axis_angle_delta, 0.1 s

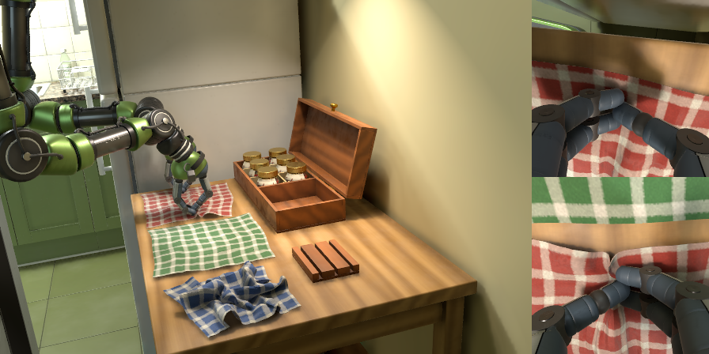R 419 25 16, -1 0 -100, -99 -12 1, 0, tips 0 -1 138, 12 5 142, -12 4 142. L 397 203 15, -2 0 -100, 99 12 -2, 0, tips 0 2 139, 12 -6 142, -12 -6 142. Base. Camera 423 -1239 522, 14 93 -33, 98 -17 -7

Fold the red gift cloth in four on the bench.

right position: 0.0 0.0 -0.1; thumb: 0.0 0.1 0.2; index: 0.0 -0.4 0.0; middle: 0.0 -0.4 0.0
left position: 0.0 0.0 0.0; gripper: 0.8; thumb: 0.0 1.0 0.5; index: 0.0 -0.5 0.3; middle: 0.0 -0.5 0.3
